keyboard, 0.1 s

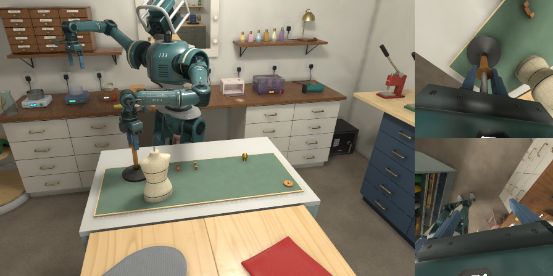R -755 383 1677, 0 100 0, -77 0 64, 110. L -308 579 1062, 0 100 0, 68 0 -74, 31. Base. Camera 730, 0 45 89, 100 0 0

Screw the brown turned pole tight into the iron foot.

L> z15
